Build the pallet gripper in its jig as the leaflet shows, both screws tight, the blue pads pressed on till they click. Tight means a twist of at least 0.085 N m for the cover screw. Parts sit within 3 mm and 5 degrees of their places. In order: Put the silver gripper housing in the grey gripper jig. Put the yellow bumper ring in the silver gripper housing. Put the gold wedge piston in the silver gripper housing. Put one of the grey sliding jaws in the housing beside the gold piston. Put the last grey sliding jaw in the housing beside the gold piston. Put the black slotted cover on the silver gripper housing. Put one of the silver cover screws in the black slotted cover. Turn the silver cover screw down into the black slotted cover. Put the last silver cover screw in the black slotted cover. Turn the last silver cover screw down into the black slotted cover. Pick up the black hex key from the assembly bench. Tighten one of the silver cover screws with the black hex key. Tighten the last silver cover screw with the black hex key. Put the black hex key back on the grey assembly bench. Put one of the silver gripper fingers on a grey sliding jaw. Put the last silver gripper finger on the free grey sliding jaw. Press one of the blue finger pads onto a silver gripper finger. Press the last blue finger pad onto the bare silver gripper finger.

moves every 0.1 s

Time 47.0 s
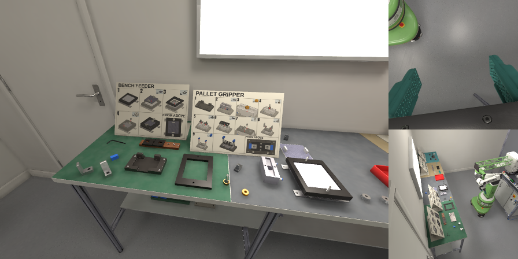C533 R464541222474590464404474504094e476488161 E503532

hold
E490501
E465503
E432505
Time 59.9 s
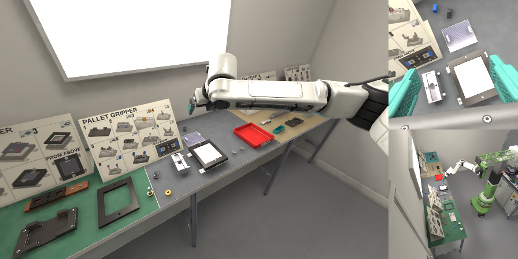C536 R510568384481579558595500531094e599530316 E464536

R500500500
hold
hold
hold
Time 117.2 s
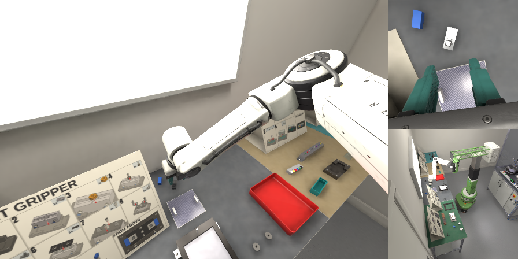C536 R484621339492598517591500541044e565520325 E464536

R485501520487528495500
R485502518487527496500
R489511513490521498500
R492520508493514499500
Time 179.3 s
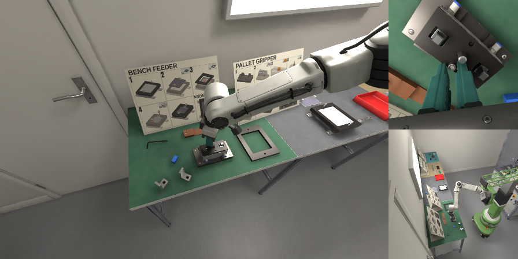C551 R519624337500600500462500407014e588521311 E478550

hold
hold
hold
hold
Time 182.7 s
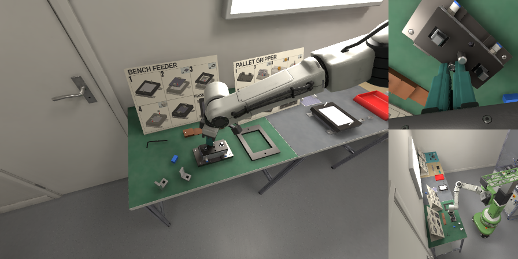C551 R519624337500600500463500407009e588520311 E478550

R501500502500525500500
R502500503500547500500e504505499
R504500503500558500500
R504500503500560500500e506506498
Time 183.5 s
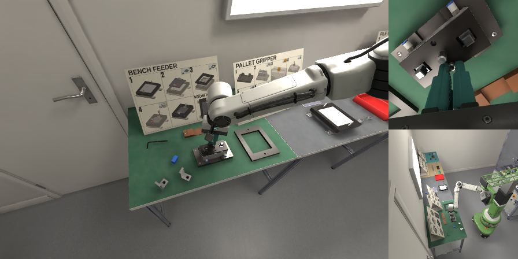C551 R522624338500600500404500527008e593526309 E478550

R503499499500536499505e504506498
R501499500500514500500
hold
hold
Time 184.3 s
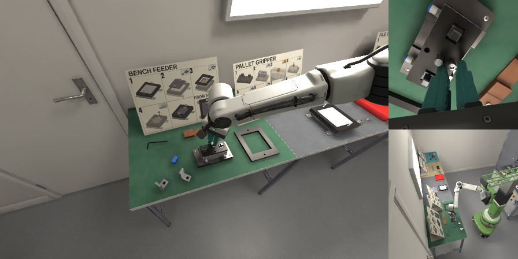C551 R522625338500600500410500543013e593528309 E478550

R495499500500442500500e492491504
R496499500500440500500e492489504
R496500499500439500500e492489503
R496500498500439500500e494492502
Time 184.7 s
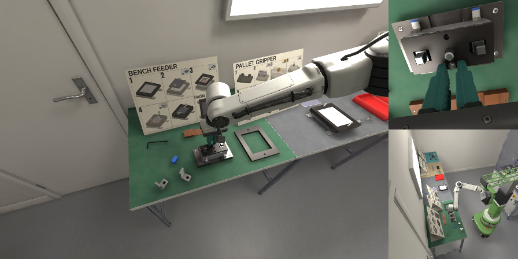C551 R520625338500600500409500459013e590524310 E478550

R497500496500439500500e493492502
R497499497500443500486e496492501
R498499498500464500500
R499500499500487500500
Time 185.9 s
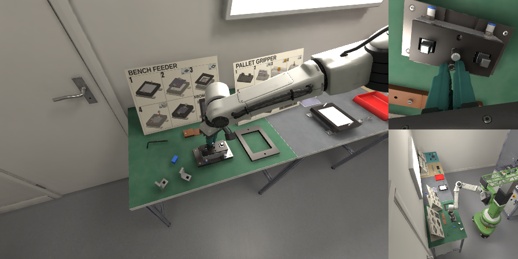C551 R520625338500600500419500442008e590523310 E478550

R505500502500561500500e508508498
R505500501500561500500e507507498
R505500500500560500500e508509497
R504499499500556500514e508509497
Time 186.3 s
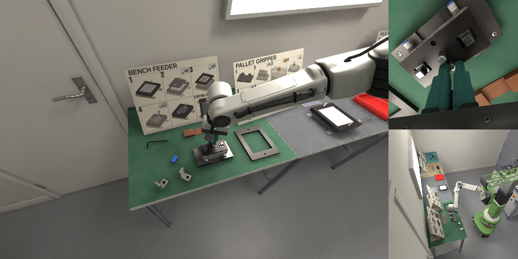C551 R522624338500600500404500527008e593526309 E478550

R503499499500536500506e505506498
R501499500500514500500
hold
hold
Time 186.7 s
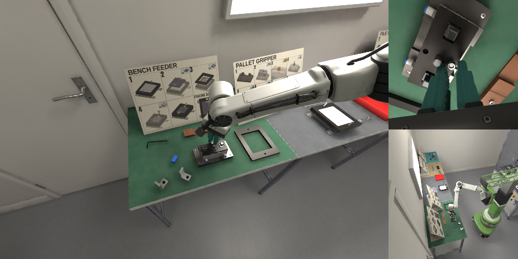C551 R523624338500600500417500556014e594527308 E478550

hold
hold
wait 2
R498500500500475500500
R497500501500451500500e493493503
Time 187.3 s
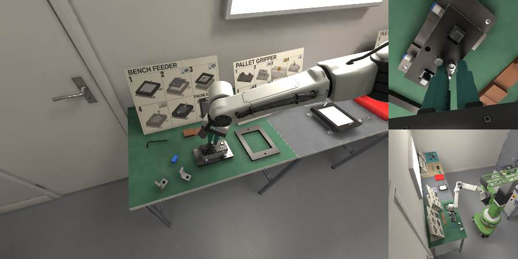C551 R522624338500600500406500535014e594527309 E478550

R496500501500440500500
R495499500500439500500e492491504
R496500498500440500500e492489503
R496499498501440500500e491489503
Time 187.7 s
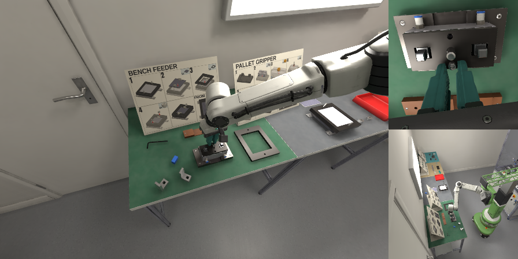C551 R520625338500600500414500450014e590524310 E478550

R497500497500439500500e493491502
R497499497500443500486
R498499497500464500500
R499499499500486500500
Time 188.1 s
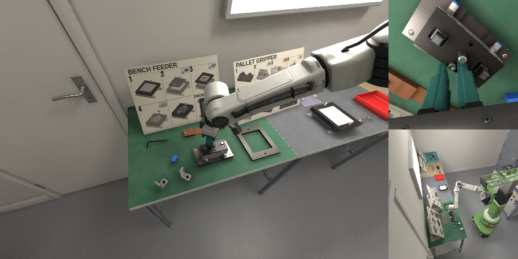C551 R519623337500600500462500407014e588520311 E478550

R500500500
hold
hold
R501500501500505500500
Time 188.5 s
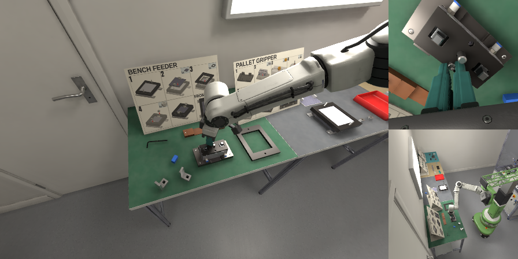C551 R519623337500600500462500407009e588520311 E478550

R502500502500525500500e501500500
R503500503500547500500
R504500503500558500500
R504500503500561500500e506507498
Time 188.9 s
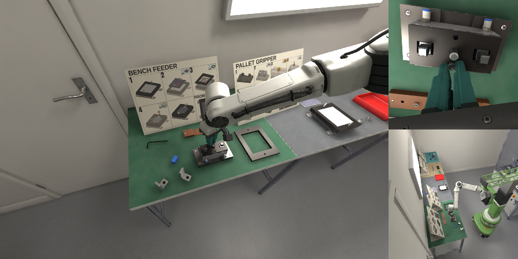C551 R520625338500600500413500451009e590523310 E478550

R505500502500561500500e505505498
R505500501500561500500e507507498
R505500499500561500500e510510496
R504500499500557500514e508510497
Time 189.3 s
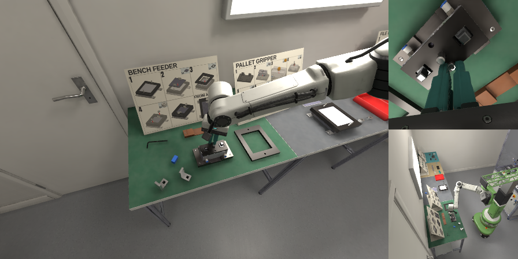C551 R522624338500600500407500537009e593525309 E478550

R503500499500536500505
hold
R500500500500502500500
hold
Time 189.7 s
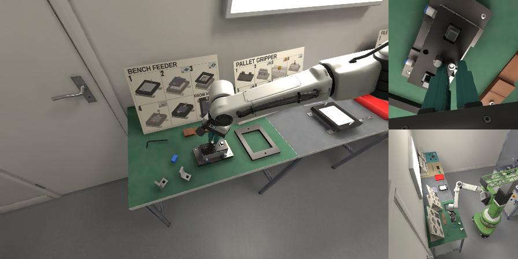C551 R523623338500600500417500556014e594526308 E478550

hold
R500499500500496500500
R498499500500475500500
R496499501500453500500e492491504
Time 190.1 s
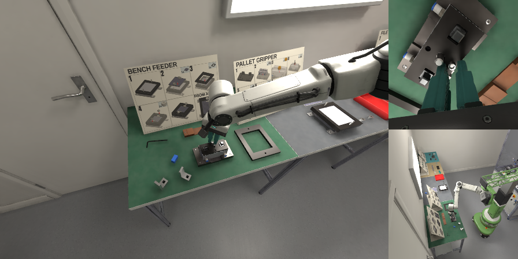C551 R522623338500600500406500535014e594526309 E478550

R496500501500442500500e490489504
R496500500501439500500e492491503
R496500498500439500500e494493502
R495499498500439500500e491491503
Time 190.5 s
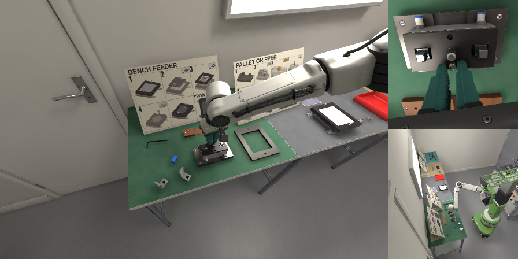C551 R520623338500600500414500449014e590522310 E478550

R496499497500439500500e494493502
R498499497500444500486e494494502
R499501497500464500500
hold
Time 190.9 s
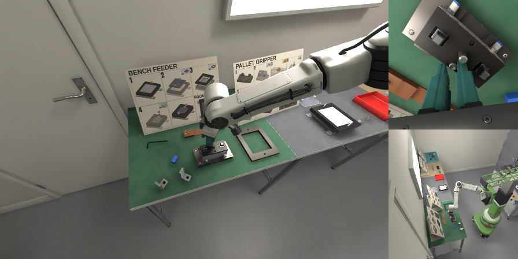C551 R519625337500600500462500407013e588521311 E478550

R500500499
hold
hold
R500499501500504500500
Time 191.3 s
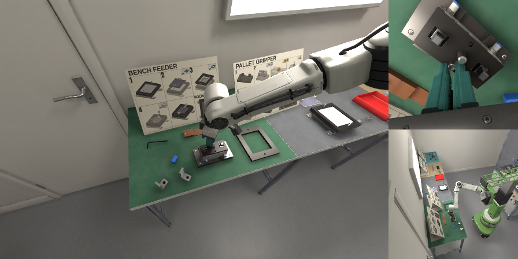C551 R519625337500600500462500408009e588521311 E478550

R501499502500524500500
R502499503501547500500e503504499
R504499503500558500500
R504499503500560500500e506505498
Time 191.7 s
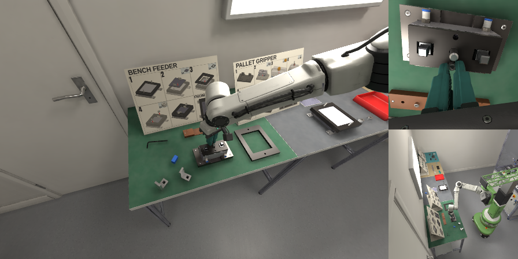C551 R520624338500600500413500451009e590522310 E478550

R505499502500561500500e507506498
R505499501500561499500e506507498
R505499500500561499500e506508498
R504499499500557500515e509508496
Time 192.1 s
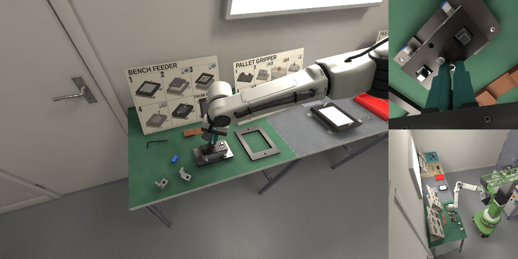C551 R522624338500600500407500537009e592525309 E478551

R503499499500536500505e505506498
hold
R500499500501502500500
hold
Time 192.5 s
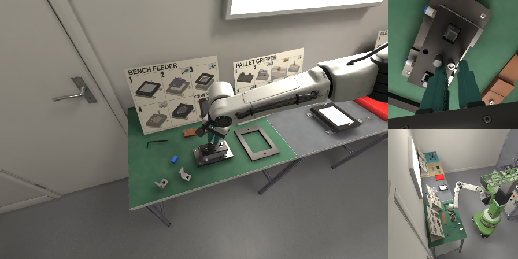C551 R523624338500600500417500556020e594527308 E478550

hold
hold
hold
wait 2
R499500501500475500500
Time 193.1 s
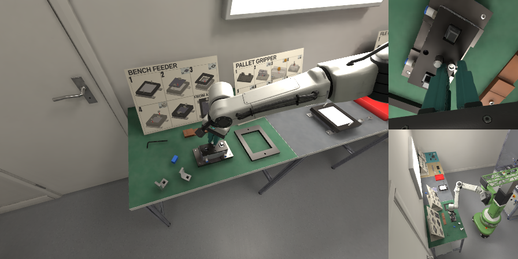C551 R522624338500600500415500553014e594527308 E478550

R497500501500450500500e493491503
R495500501500440500500
R495499500500440500500e491491504
R496499499500440500500
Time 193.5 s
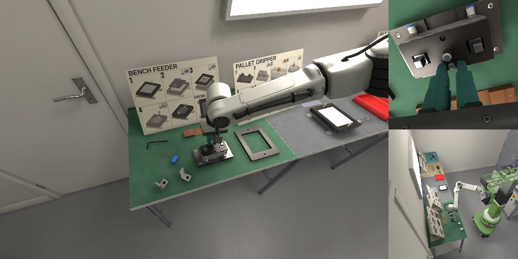C551 R521625338500600500405500470014e591526310 E478550

R496499498500439499500e491492503
R497501496500439499500e493492502
R497499496500443500486e493492502
R499499497500464500500
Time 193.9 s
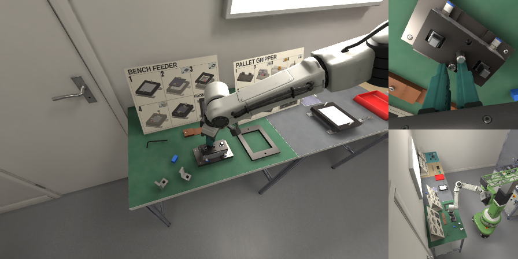C551 R519624337500600500458500409014e588521311 E478551

hold
R500501500500498500500
hold
hold
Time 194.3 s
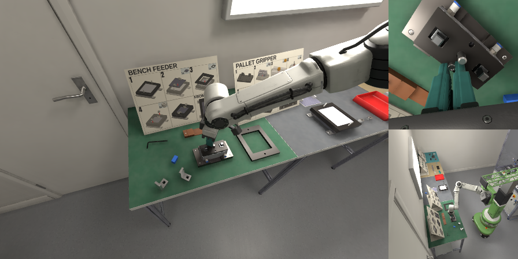C551 R519624337500600500463500407008e588520311 E478550

R500499501500504500500
R501499502500525500500
R502499503500547500500e504505499
R503499504500558500500
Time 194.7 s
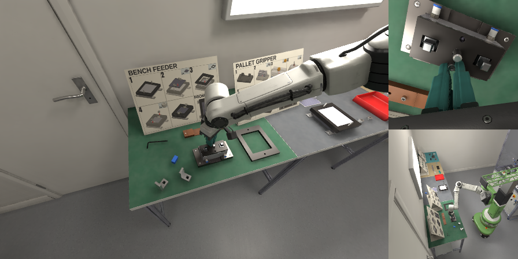C551 R520625337500600500426500433008e589523310 E478550

R504499503500560500500e506505498
R505499502501561500500e508505498
R505499501501561500500e508507498
R505499500500561500500e508508497
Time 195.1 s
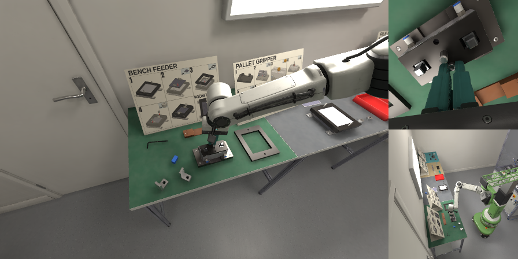C551 R522625338500600500401500516008e592525309 E478550

R504499499500557500515e507508497
R503499500500536500506
R501499500500513500500
hold
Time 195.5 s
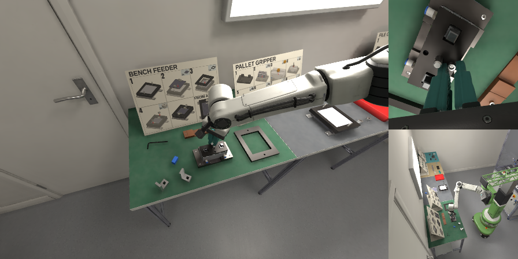C551 R523626338500600500417500556014e594529308 E478550

R500499500500500500500
hold
R500499500500496500500
R498500500500475500500
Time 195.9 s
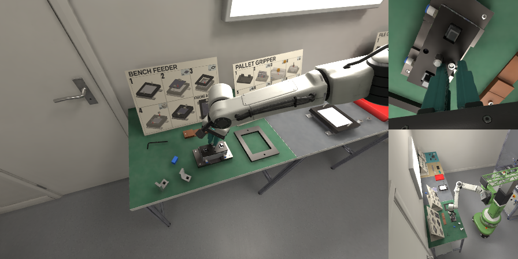C551 R523626338500600500414500551014e594529308 E478550

R496500501500453500500e492492504
R496500500500441500500e490488504
R496499500500439500500e492491503
R496499499500439500500e494492502
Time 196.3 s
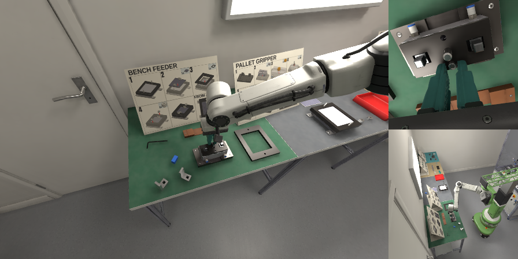C551 R521624338500600500405500470014e591523310 E478550

R496500498500440500500e494492502
R496499497500440500500e494493502
R497499496500443500486e494494502
R498501497500464500500e496496501
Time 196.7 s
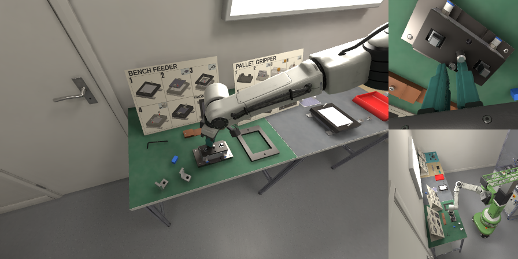C551 R519625337500600500458500409014e588521311 E478550

R500500499500486500500
hold
hold
hold
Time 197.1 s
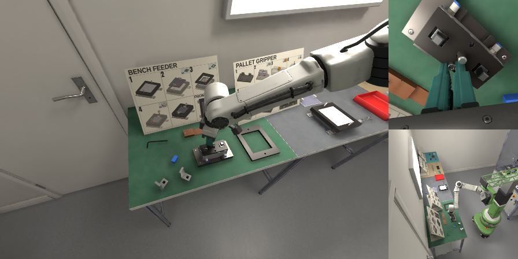C551 R519624337500600500463500407009e588520311 E478550

R500499501500505500500
R501499502500525500500
R502499503500547500500e504505499
R503499503500558500500
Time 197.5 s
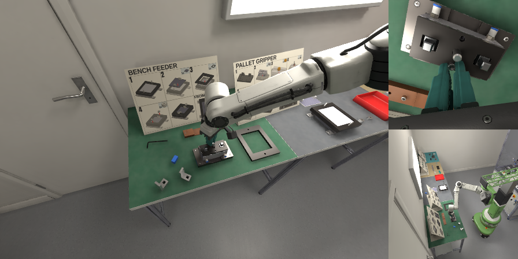C551 R520625337500600500425500434009e589522310 E478550

R504499503500560500500e506507498
R505499502500561500500e508508498
R505499501500561500500e508506497
R505499500500560500500e508508497
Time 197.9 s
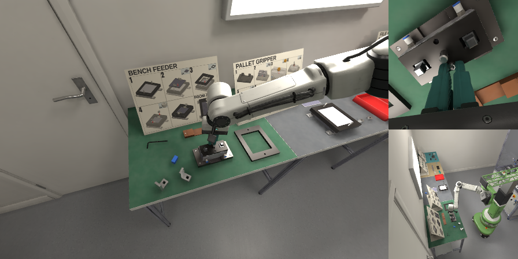C551 R522624338500600500401500516009e592525309 E478550

R504499499500556500515e508509497
R503499499500536500505e503504499
R501499500500514500500
hold
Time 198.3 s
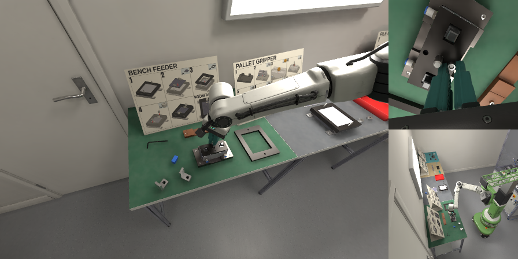C551 R523625338500600500417500556014e594527309 E478550

hold
hold
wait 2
R498500500500475500500
R497500501500451500500e493494504
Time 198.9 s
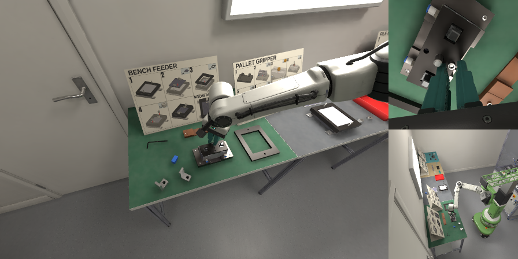C551 R522624338500600500410500545014e593527309 E478550

R496500501501440500500
R496499500501439500500e492490503
R495499498500439500500
R495499498500440499500e491491503
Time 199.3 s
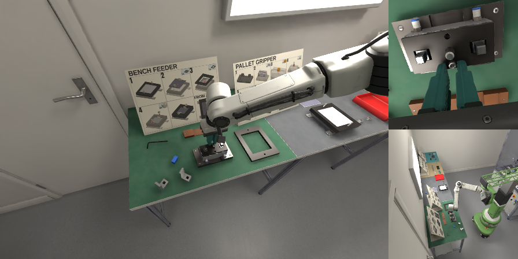C551 R520625338500600500409500459014e590524310 E478550

R497501497500440500500e493492502
R498499497500443500486
R498499497500464500500
R499500498500486500500
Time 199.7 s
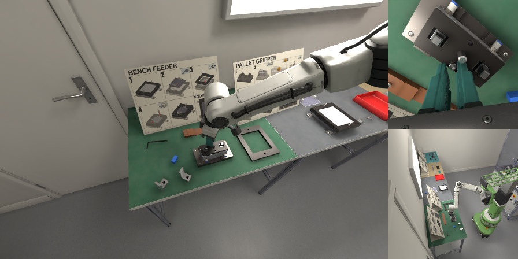C551 R519624337500600500461500408014e588520311 E478550

hold
hold
hold
R501500501500505500500
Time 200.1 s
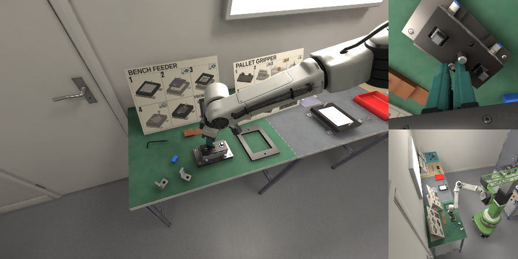C551 R519624337500600500463500407009e588520311 E478550

R501500502500525500500e500500500
R503500503500547500500
R504500503500558500500
R504499503500560500500e506509498
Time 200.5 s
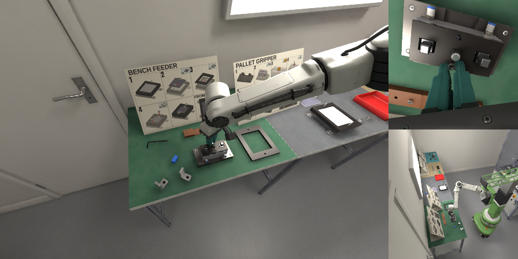C551 R520624338500600500419500442009e590523310 E478550

R505499502500561500500e506504498
R505499501500561500500e507506498
R505499499500561500500e508507497
R504499499500556500514e509508496
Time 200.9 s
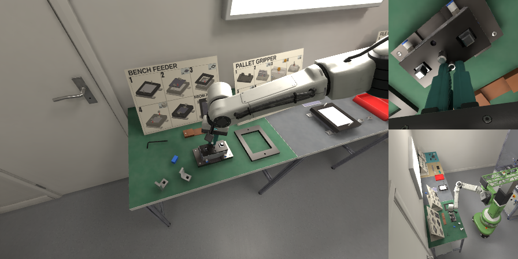C551 R522624338500600500404500527009e593525309 E478550

R503499499500536500505e505506498
hold
hold
R500499500500500500500
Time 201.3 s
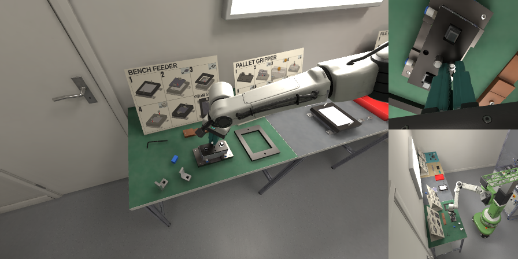C551 R523624338500600500417500556009e594527308 E478550

hold
hold
hold
R500500500500496500500
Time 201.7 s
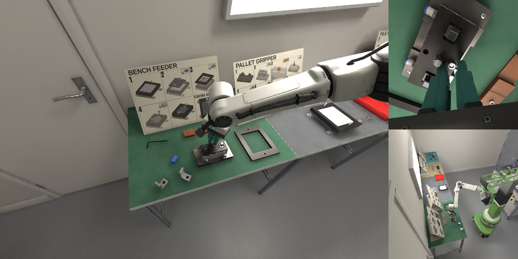C551 R523624338500600500417500556014e594527308 E478550

R498500500500475500500
R496500501500453500500e493492504
R495500501500442500500e490489504
R496499500500439500500e492490503
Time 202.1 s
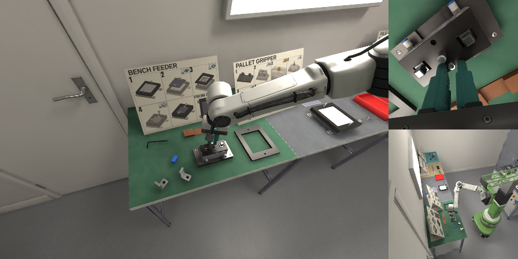C551 R521624338500600500400500503014e591524309 E478550

R496499498500439500500e494493502
R496500497500439500500e494493502
R496500497500439500500e494493502
R497499497500444500486e493491502
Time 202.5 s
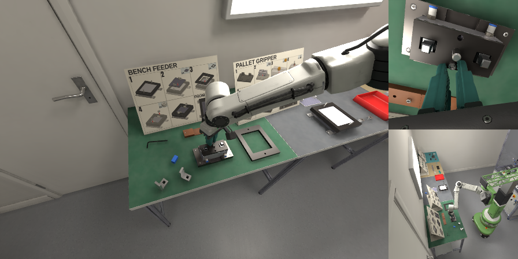C551 R520624337500600500435500424014e589521310 E478550

R498500497500464500500
hold
R501499500
hold
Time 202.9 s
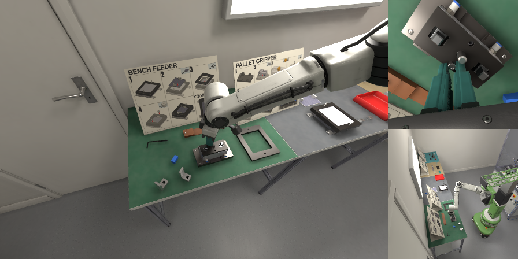C551 R519624337500600500462500407009e588520311 E478550

hold
R501500501500504500500
R502500502500524500500
R503500503500547499500e504506499
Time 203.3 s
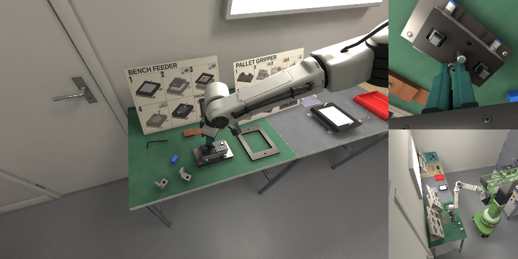C551 R519624337500600500450500414008e588520311 E478550

R504500503500559499500
R504500503500561500500e506507498
R505499502500561500500e508507498
R505499501500560500500e508506497
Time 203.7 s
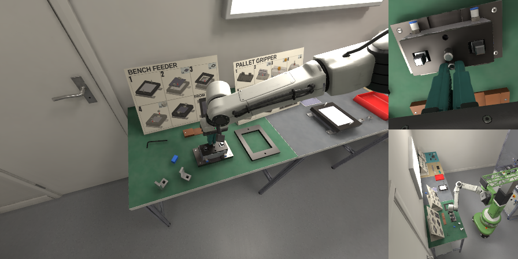C551 R521624338500600500401500483008e591524310 E478551

R505499499500560500500e508507497
R504499499500557500514e507507498
R503499499500536500506
R501499500500514500500
